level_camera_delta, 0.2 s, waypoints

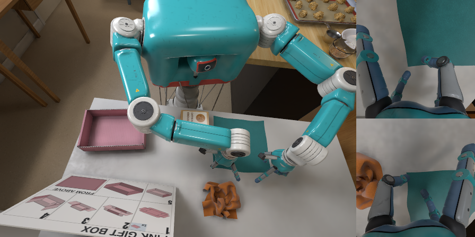R 202 689 173, 0 100 0, 77 0 64, 36, tips 0 -25 123, 96 0 109, 0 25 123, -96 0 109. L 412 688 154, 1 100 1, -63 0 78, 36, tips 0 25 123, 97 0 108, 0 -25 123, -92 0 112. Base. Camera 1488, 4 88 47, 100 -5 0

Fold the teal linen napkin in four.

R500503500500500500499t500500500i500500500m500500500r500500500 L501502500500500500501t500500500i500500499m500500500r496500496 B500500500
